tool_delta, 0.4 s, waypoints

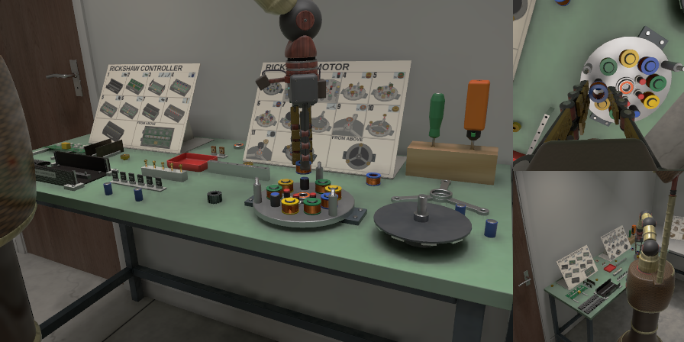R 87 268 861, 0 100 0, 3 0 -100, 32. Base. Camera 361, -2 32 95, 100 5 0

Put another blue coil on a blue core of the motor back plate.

R501500507500501500492 B500500500
